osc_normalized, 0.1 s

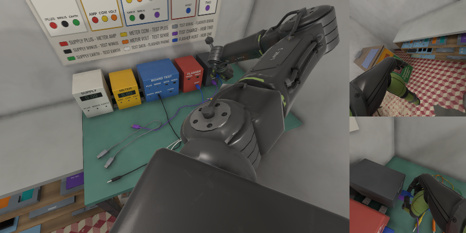R 126 -787 76, 33 -24 -91, -70 -72 -7, 4, tips 18 33 106, 18 59 108, 6 45 63, -10 43 56, -22 42 51. L 330 326 259, 0 0 -100, -100 0 0, 96, tips 15 12 123, 21 -106 124, 4 -106 125, -13 -107 122, -28 -104 102. Base. Head -67 50. Camera 49 -72 575, 26 -60 -76, -92 -39 0

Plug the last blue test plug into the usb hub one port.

[0.010, -0.002, 0.005, 0.000, 0.000, 0.000, 1.00, 0.000, 0.000, 0.000, 0.000, 0.000, 0.000, 0.000, 0.000, 0.000, 0.000, 0.000, 0.000, 0.000, 0.000, 0.000, -0.003, 0.002, 0.000, 0.000, 0.000, 0.000, -1.00, 0.000, 0.000, 0.000, 0.000, 0.000, 0.000, 0.000, 0.000, 0.000, 0.000, 0.000, 0.000, 0.000, 0.000, 0.000, 0.000, 0.000, 0.000, 0.000, 0.000]
